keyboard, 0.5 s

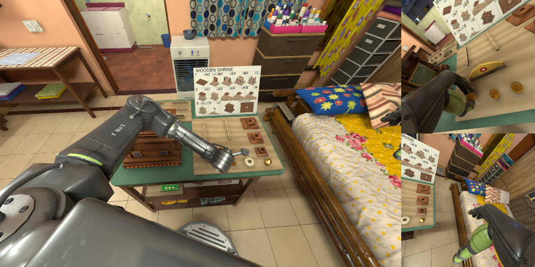R 424 235 192, 0 100 0, 55 0 84, 96, tips 15 -12 123, 21 106 124, 4 106 125, -13 107 122, -28 104 102. L 53 601 329, 1 100 1, 31 1 -95, 17, tips 15 -31 124, 24 -62 126, 6 -64 126, -10 -41 61, -22 -40 55. Base. Head 18 50. Camera 1418, 0 77 64, 100 0 0

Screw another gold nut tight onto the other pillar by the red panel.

L> a32 r81 w29 q30 x15 thumb 2 -5 -3 index -1 4 -1 middle 0 2 -2 ring 0 -1 -2 little 0 -1 -2
